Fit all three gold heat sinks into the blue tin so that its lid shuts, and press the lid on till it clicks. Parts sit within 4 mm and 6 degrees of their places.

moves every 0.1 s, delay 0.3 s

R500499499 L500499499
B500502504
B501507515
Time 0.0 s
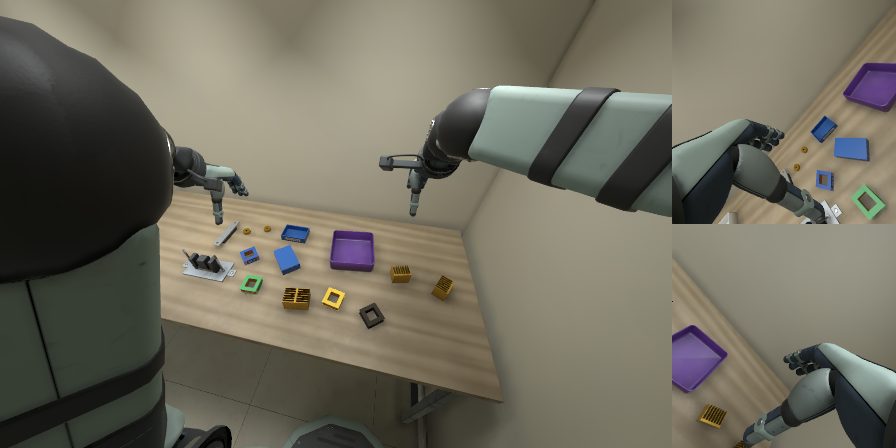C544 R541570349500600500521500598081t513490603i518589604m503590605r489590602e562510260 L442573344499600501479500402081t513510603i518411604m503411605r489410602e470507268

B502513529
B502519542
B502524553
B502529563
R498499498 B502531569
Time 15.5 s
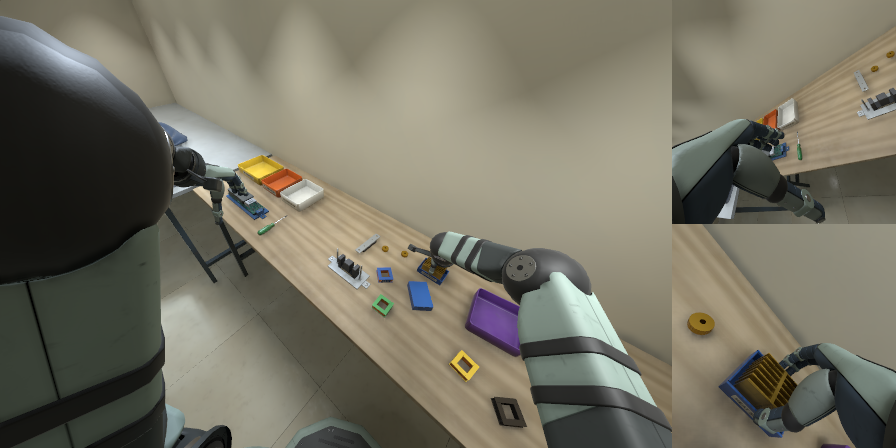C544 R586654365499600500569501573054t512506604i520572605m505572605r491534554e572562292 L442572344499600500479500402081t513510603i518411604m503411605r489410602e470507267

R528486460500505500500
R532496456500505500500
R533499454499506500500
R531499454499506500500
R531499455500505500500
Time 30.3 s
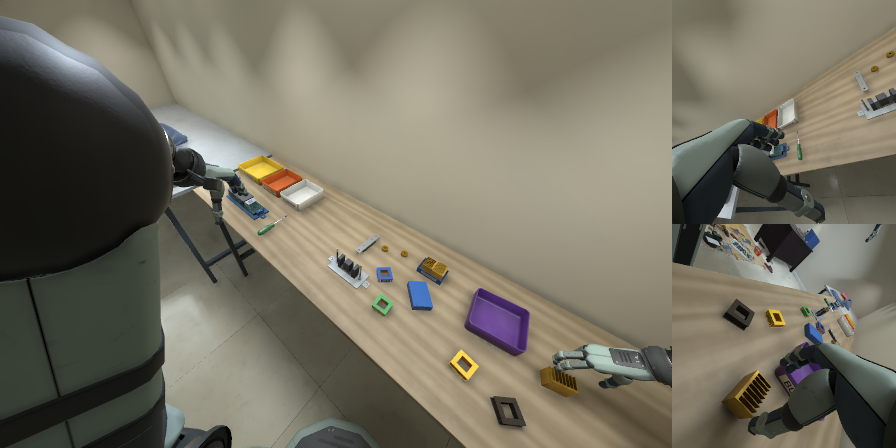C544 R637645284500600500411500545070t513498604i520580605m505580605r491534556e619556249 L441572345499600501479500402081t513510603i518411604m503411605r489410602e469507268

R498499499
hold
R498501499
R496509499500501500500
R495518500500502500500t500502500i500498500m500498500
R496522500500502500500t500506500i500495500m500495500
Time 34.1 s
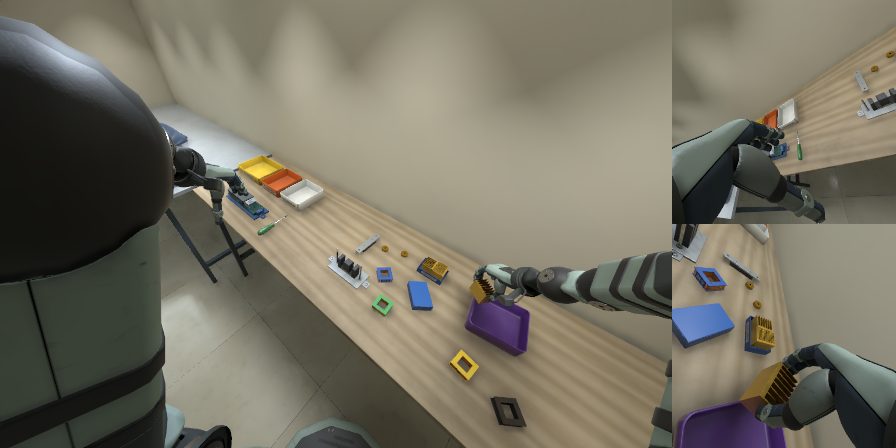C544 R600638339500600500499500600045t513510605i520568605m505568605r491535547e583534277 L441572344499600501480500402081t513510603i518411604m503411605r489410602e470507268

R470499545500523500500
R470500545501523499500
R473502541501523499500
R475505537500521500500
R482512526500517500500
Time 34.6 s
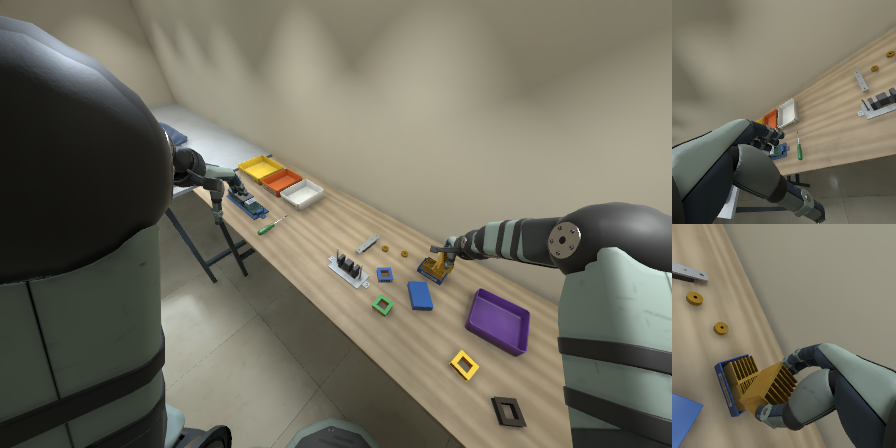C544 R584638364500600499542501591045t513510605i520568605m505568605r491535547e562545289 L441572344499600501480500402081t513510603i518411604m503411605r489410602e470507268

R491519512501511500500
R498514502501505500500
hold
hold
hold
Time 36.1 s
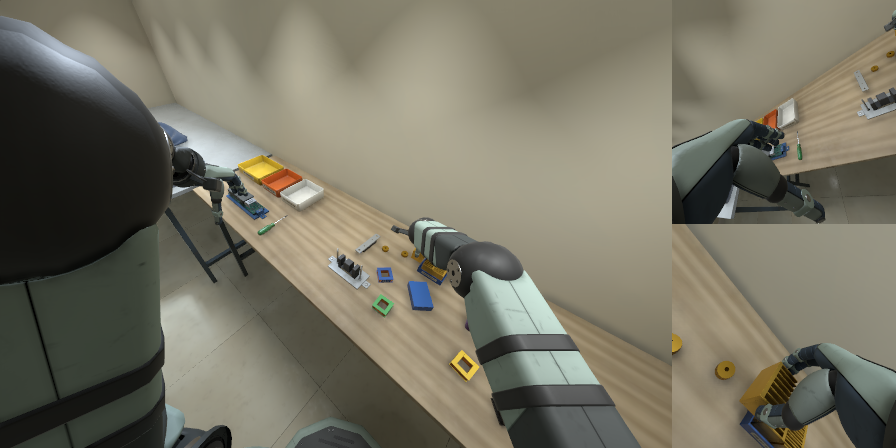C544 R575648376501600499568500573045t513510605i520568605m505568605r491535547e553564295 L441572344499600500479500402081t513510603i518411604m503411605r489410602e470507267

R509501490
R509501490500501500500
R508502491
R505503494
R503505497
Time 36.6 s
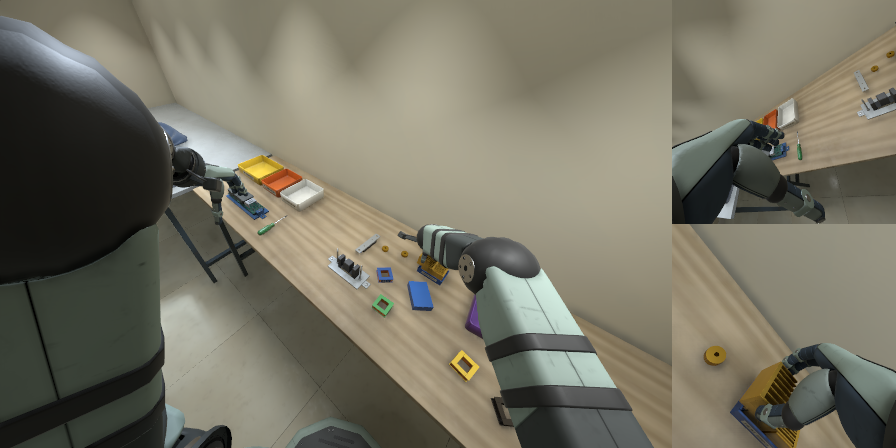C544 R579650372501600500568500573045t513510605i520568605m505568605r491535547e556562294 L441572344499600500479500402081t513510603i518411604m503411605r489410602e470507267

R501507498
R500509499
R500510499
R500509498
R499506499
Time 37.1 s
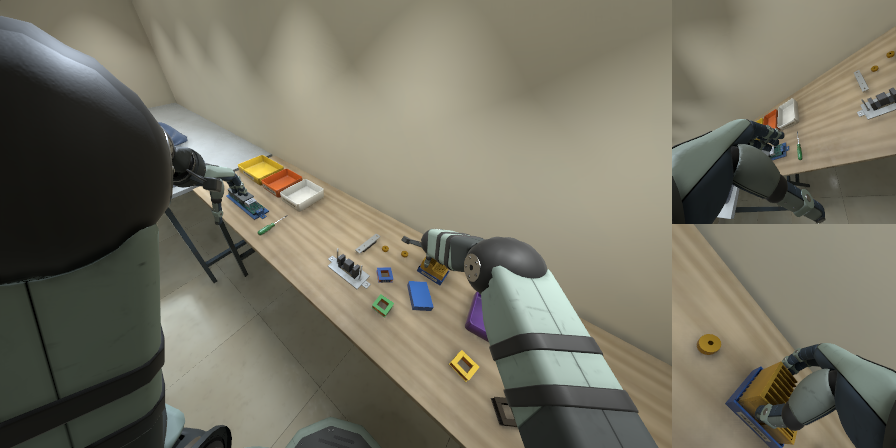C544 R582653370501600499569500572045t513510605i520568605m505568605r491535547e557563295 L441572344499600500479500402081t513510603i518411604m503411605r489410602e470507267

R499503499t501530493i499485498m500485496r500501500
hold
hold
hold
hold
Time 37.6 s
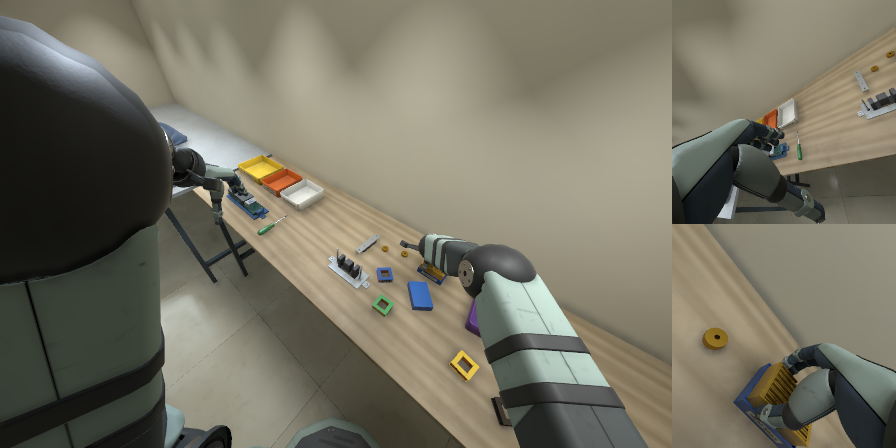C544 R581658370501600499569500572045t512510605i520568605m505568605r491536547e557566295 L441572344499600500479500402081t513510603i518411604m503411605r489410602e470507267

hold
R501499498
hold
hold
R501499498t502526495i499487498m500487497
R501500498t501511499i499495500m500494499
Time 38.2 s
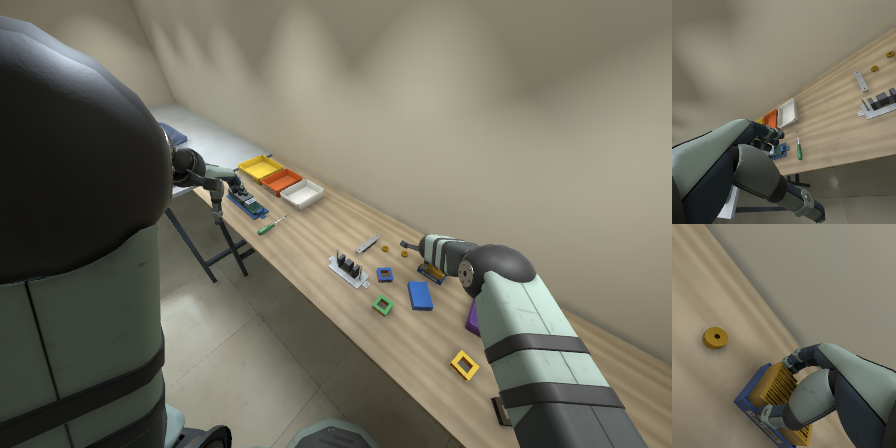C544 R582658370501600499569500572045t512510605i520568605m505568605r491536547e557566295 L441572344499600500479500402081t513510603i518411604m503411605r489410602e470507267

Rt500499500i500501500m499500500
R500500498m500501500
Ri500501500m500501500
Rt499500500i500501500m500501500
Rt500499500i500502500m500502500
Rt500494500i500506500m500506500r500499502
R500499499t500494500i500507500m500508500r500499504
Rt500496500i500505500m500505500r500499504
Ri500501500m500501500r500499505
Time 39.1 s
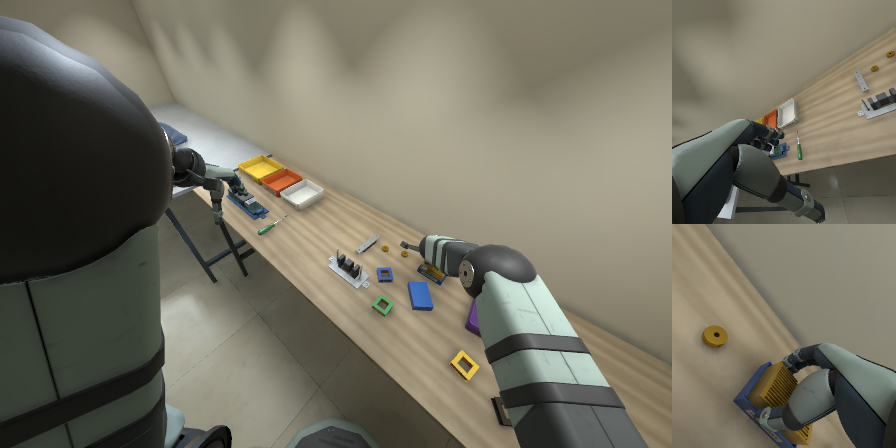C544 R582658369501600499569500572051t512507605i520570605m505571605r491536547e557566295 L441572344499600500479500402081t513510603i518411604m503411605r489410602e470507268

R500493499t501501500r500499504
R500481499500501500500r500499504
R499470495500505500500t501496500i500505500m500504500
R495461488500512500500t500492500i500508500m500508500
R490464479500519500500t500492500i500508500m500508500
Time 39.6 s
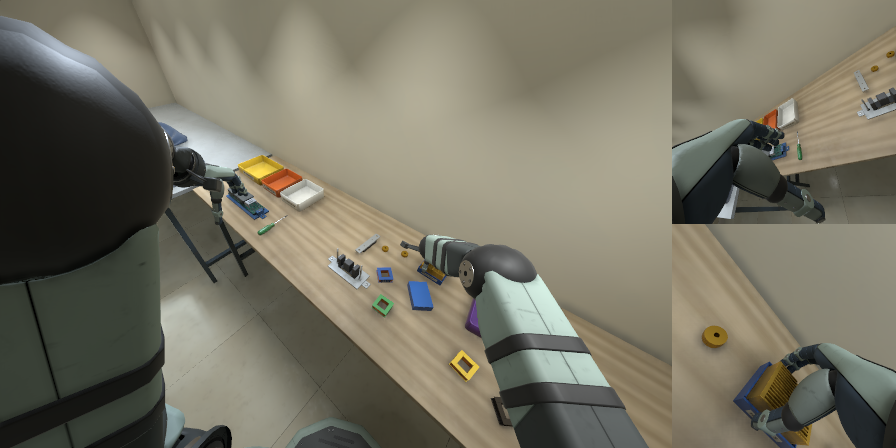C544 R582656370501600499569500572061t512502605i520576606m506576605r491534554e557563295 L441572344499600500479500402081t513510603i518411604m503411605r489410602e470507267

R486477470500526500500
R483491465500530500500
R482498463500531500500
R483504464500530500500
R484511465500530500500
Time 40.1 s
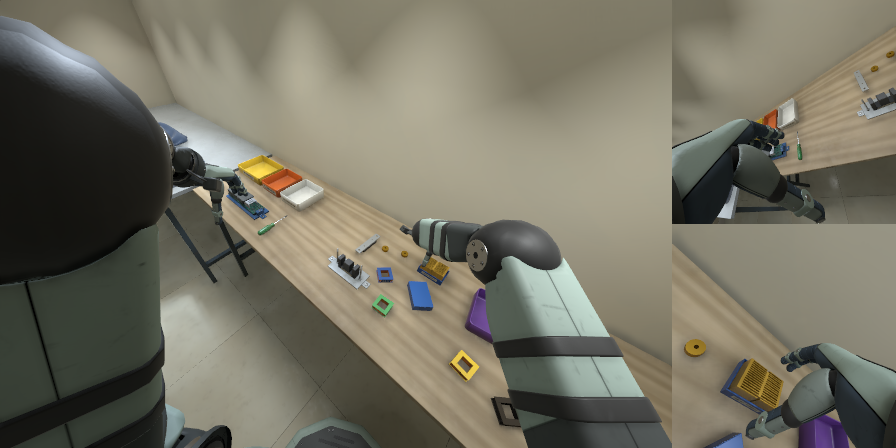C544 R577640359500600500589500545078t513494605i520584606m506584605r491534555e550550292 L442572344499600501479500402081t513510603i518411604m503411605r489410602e470507268

R488517473500524500500
R495521487500512500500
R499518496
R501508499
R501501499500500501500
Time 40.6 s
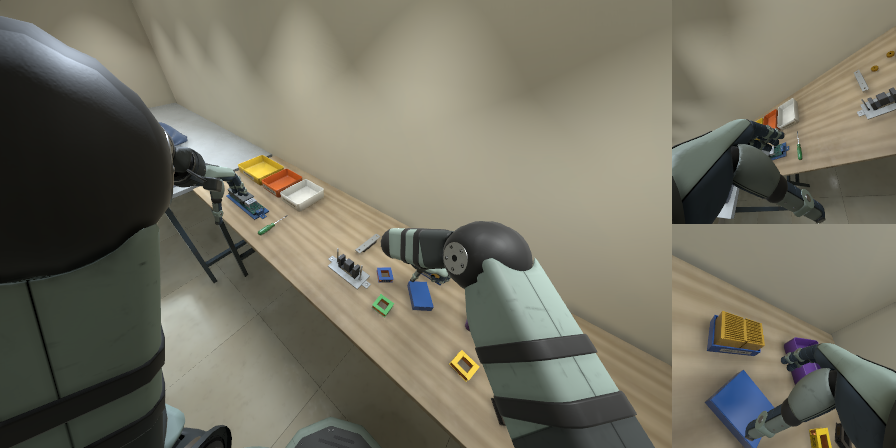C544 R569646343500600500600500496078t513494605i520584606m506584605r491534555e545555293 L442572344499600500479500402081t513510603i518411604m503411605r489410602e470507268

hold
R500499499500500500500
hold
hold
hold
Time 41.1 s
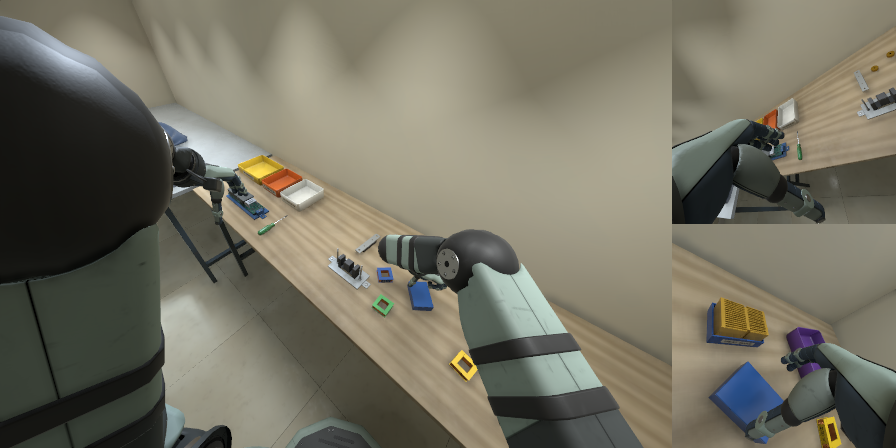C544 R569649343500600500600500495078t513494605i520584606m506584605r491534555e545557293 L442572344499600500479500402081t513510603i518411604m503411605r489410602e470507268

hold
hold
R501499499
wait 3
R500509496
R499519494500501500500t500501500i500499500m500499500
R498523495t500505500i500496500m500496500
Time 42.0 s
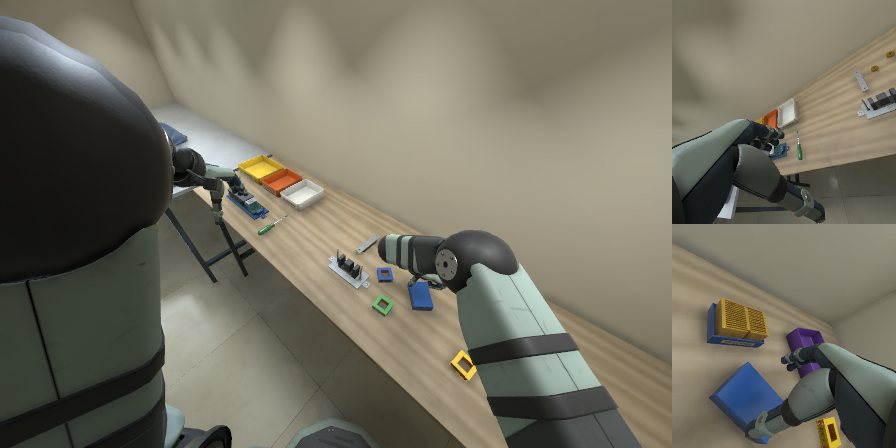C544 R569649343500600500600500495078t513494605i520584606m506584605r491534555e545557293 L442572344499600500479500402081t513510603i518411604m503411605r489410602e470507268

R499522497
R500519498t500504500i500496500m500495500
R500516498t500504500i500496500m500495500
R500509498t500504500m500495500
Rt500504500i500496500m500495500
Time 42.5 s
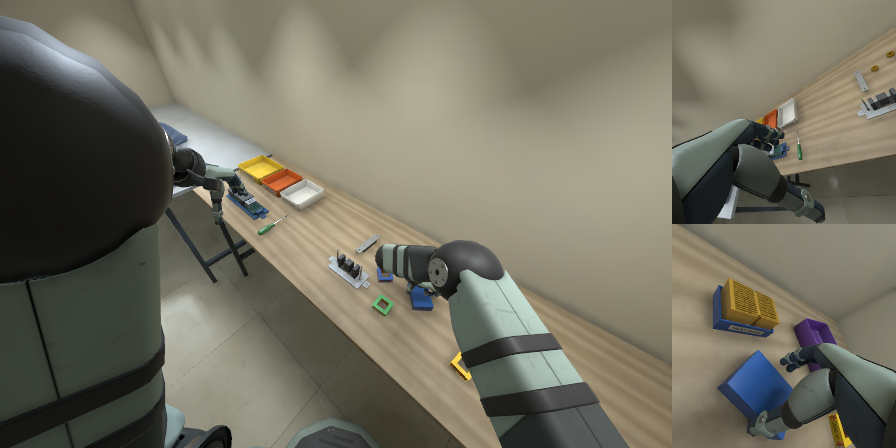C544 R568660342500600500600500494070t513499605i520581606m505581605r491534555e544566295 L442573344499600500479500402081t513510603i518411604m503411605r489410602e470507268

R501499499t500504500i500497500m500495500
Rt500504500i500497500m500495500
Rt500504500i500496500m500495500
Rt500499500m500500499
Ri500496500m500501500
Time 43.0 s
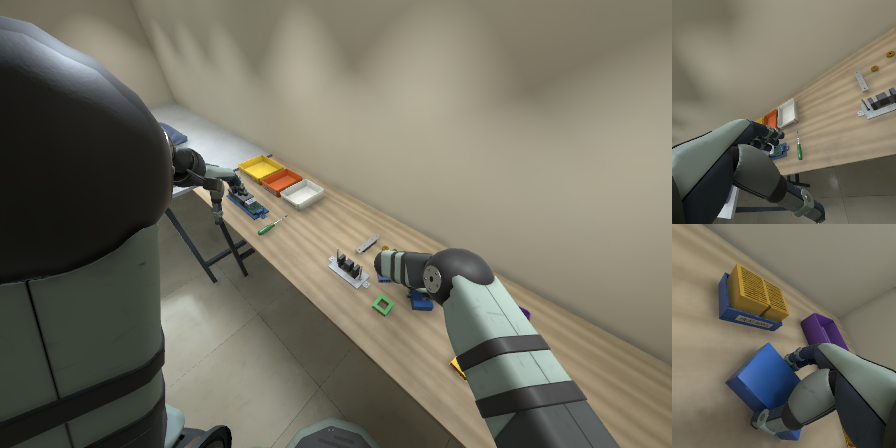C544 R568663342500600500600500494059t513503605i520575606m505574605r491534555e544568295 L442572344499600500479500402081t513510603i518411604m503411605r489410602e470507268

Rt500506500i500499500m500497500
Rt501520499i499494500m500490499r500500498
Rt502533495i499488499m500484497
Rt502534493i499484498m499483496r500500497
Rt502534493i499483498m499482496
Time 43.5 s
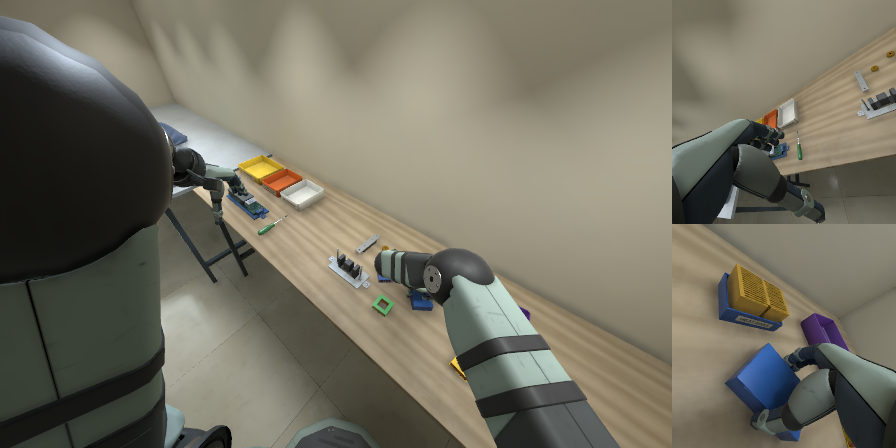C544 R568663342500600500600500494057t513503605i520573606m505573605r491534555e544568295 L442572344499600500479500402081t513510603i518411604m503411605r489410602e470507268

R500498499m499481496r500500498
R500489499i499483498r500500498
R501478499500498500500r500500498
R505469503500493500500
R509465509500487500500r500501498
R515473517500480500500
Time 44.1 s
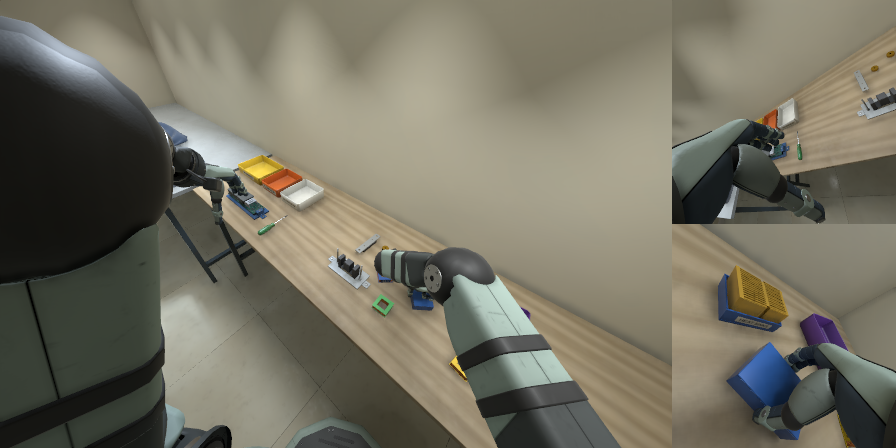C544 R568660342500600500600500495053t513506605i520572605m505572605r491534551e544564294 L442573344499600500479500402081t513510603i518411604m503411605r489410602e470507267

R521485524500474500500
R523495527500472500500t501534492r500501498
R523499528500472500500
R522500527501472500500
R521500524501474501500
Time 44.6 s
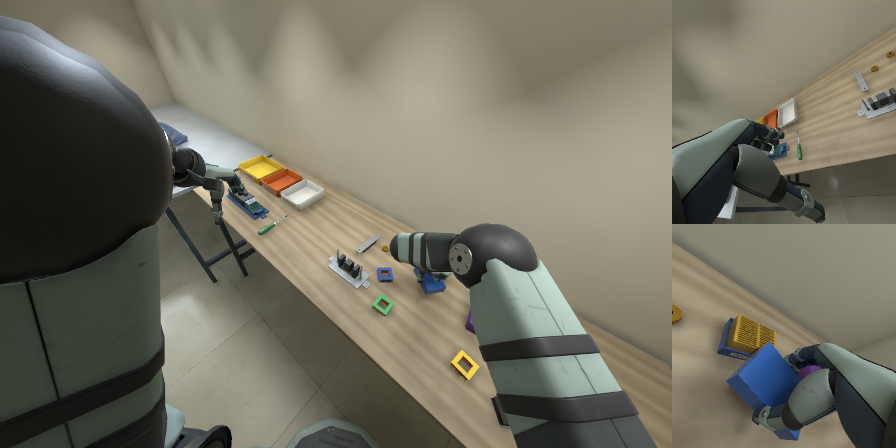C544 R576647351500600500595500530053t513506605i520572605m505572605r491535549e551553293 L442572344499600501479500402081t513510603i518411604m503411605r489410602e470507268

R517500519501479500500
R512500513501485500500
R505500506500493500500
R501499501
hold
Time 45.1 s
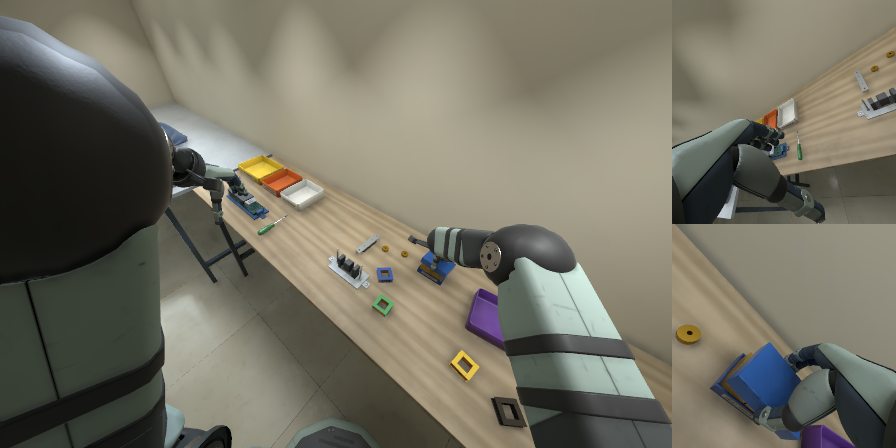C544 R586648365500600500572500570053t513506604i520572605m505572605r491536547e560555293 L441572344499600500479500402081t513510603i518411604m503411605r489410602e470507268

hold
hold
hold
R499501498500499500500
R497504498500499499500
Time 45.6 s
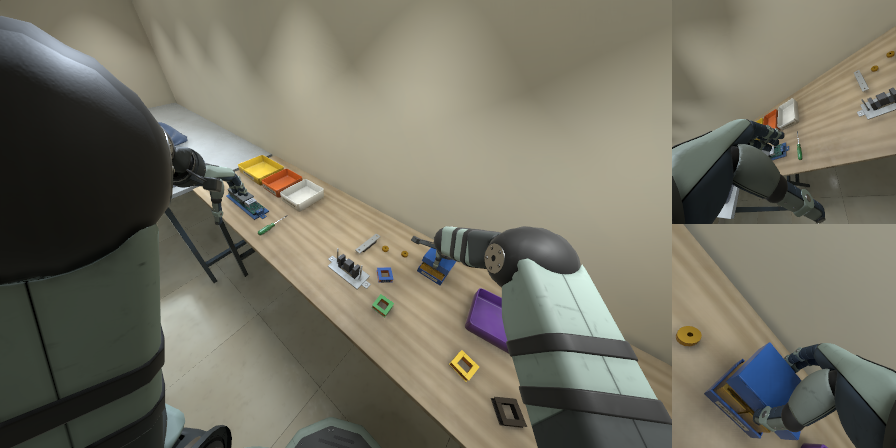C544 R587648366500600500569500572053t513506604i520572605m505572605r491536547e561555293 L441572344499600500479500402081t513510603i518411604m503411605r489410602e470507268

R498506498
R499506499
R500506499
R500507499
R500508499
R500508499
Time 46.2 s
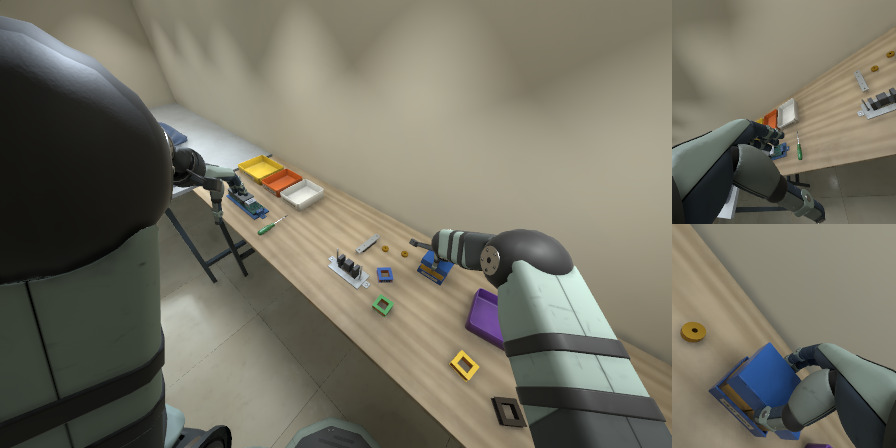C544 R586651366501600500569499573053t513506604i520572605m505572605r491536547e560558293 L441572344499600500479500402081t513510603i518411604m503411605r489410602e470507268

R500507498
R500506498
R500503499
hold
hold
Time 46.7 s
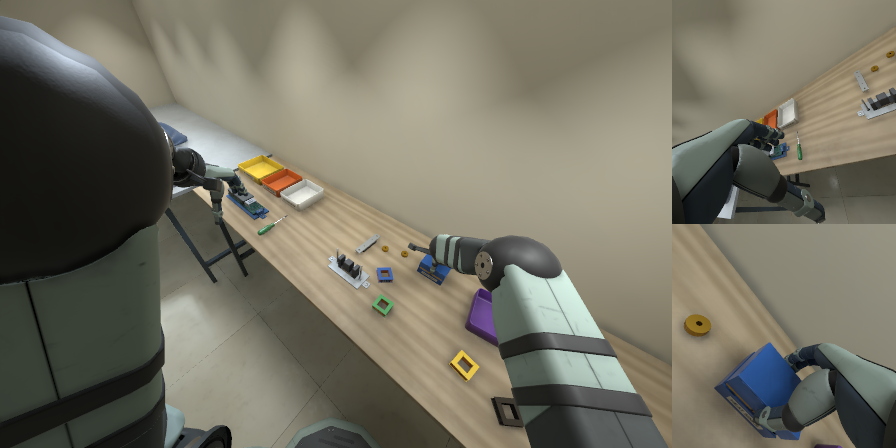C544 R586656365501600500569500573053t513506604i520572605m505572605r491536547e560561294 L441572344499600500479500402081t513510603i518411604m503411605r489410602e470507268

hold
R500500499
R501501499500499499500
R500505498
R500509498500500500500
R500512497
R499516496
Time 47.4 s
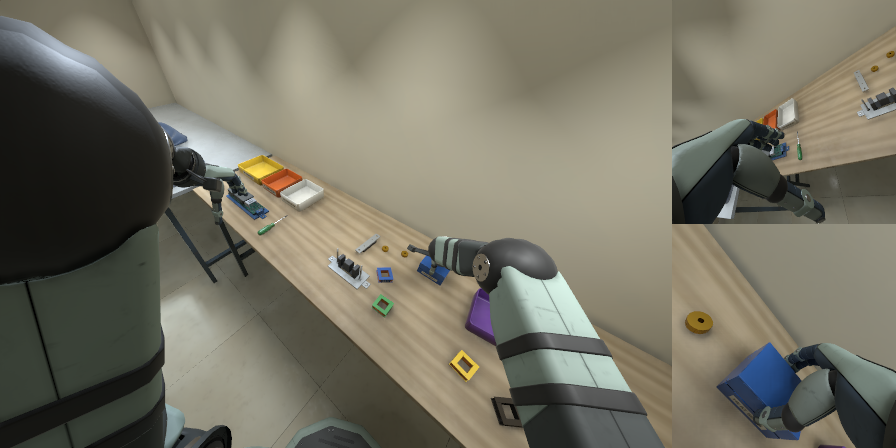C544 R586657366502600500568499573053t513506604i520572605m505572605r491536547e560563294 L441572344499600500479500402081t513510603i518411604m503411605r489410602e470507268

R499519496
R500520495
R499519495
R499514495
R500507495
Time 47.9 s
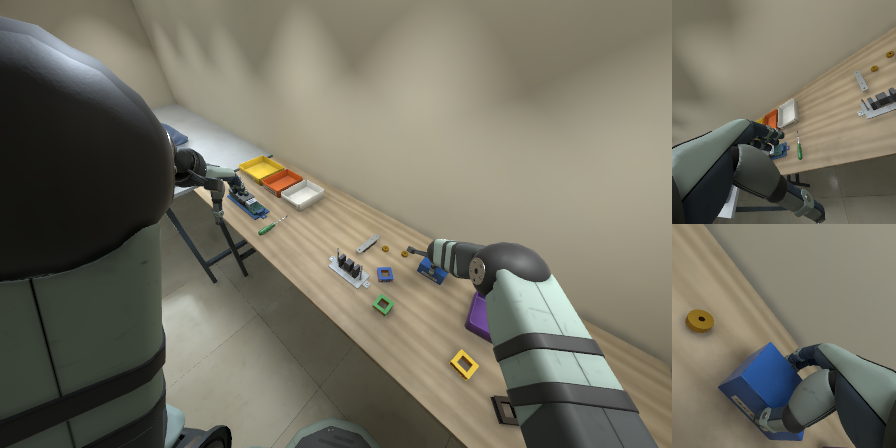C544 R587659367503600501568497573053t512505604i520571605m505571605r491536547e561566296 L442573345500600501480501402081t513510603i518411604m503411605r489410602e471507269

R500500497
R500492498
R500486498
R500486498
hold
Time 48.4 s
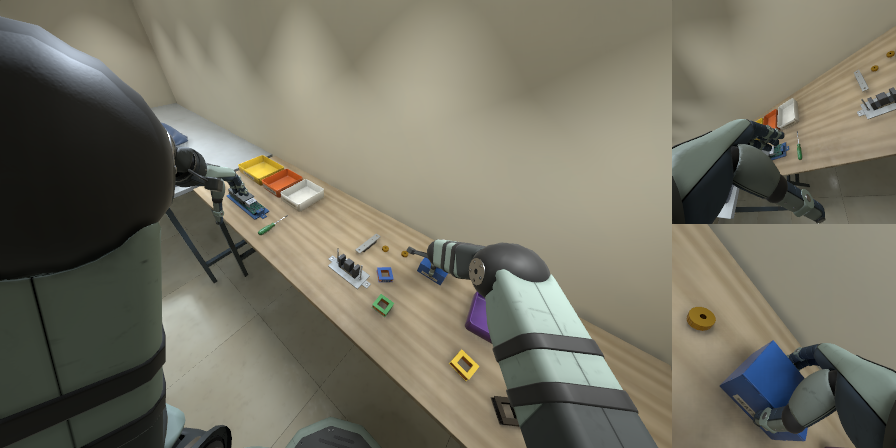C544 R586659366502600500568499573053t512505604i520571605m505571605r491536547e560564295 L442573345499600500479500402081t513510603i518411604m503411605r489410602e470507268

hold
R500496500
hold
hold
hold
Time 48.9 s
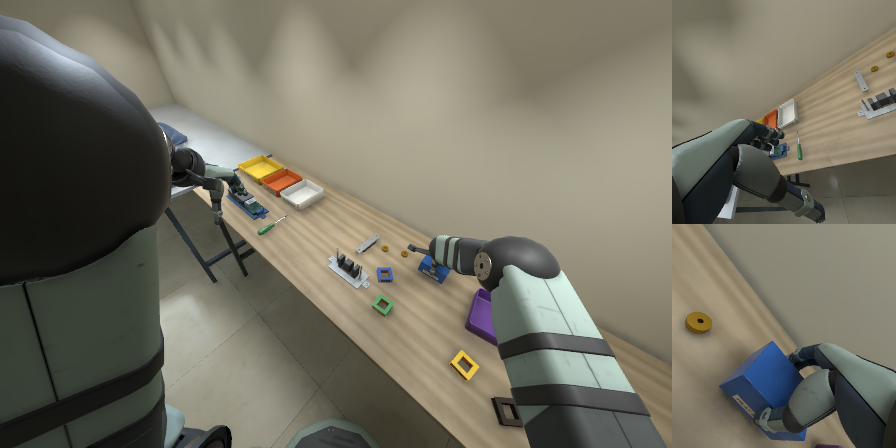C544 R586656365502600499568499573053t512505604i520571605m505571605r491536547e560561294 L441572344499600501479500402081t513510603i518411604m503411605r489410602e470507267

R500497498
R500499498
R500503499
R500506499
R500506499
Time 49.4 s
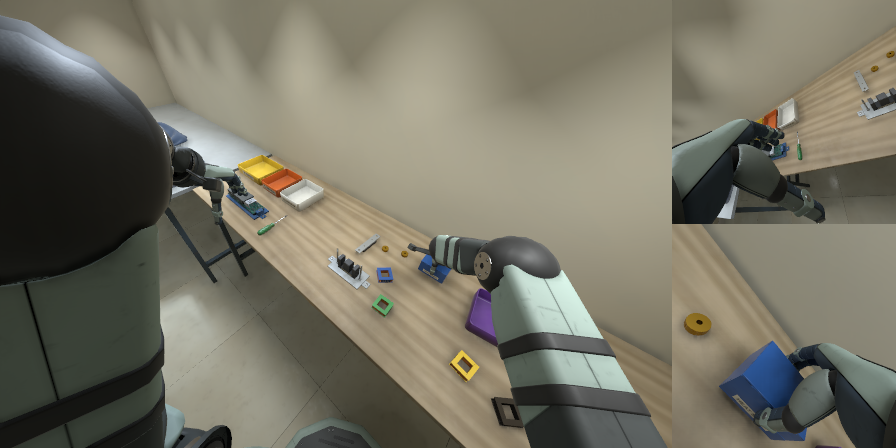C544 R586656365502600499568499573053t512505604i520571605m505571605r491536547e560561294 L441572344499600500479500402081t513510603i518411604m503411605r489410602e470507267

R500505499t501518499i499492500m500491499
Rt500501500i500500501m500499500
R499500497t500499500i500501500m500501500
hold
Rt500500499i500501500m500501500
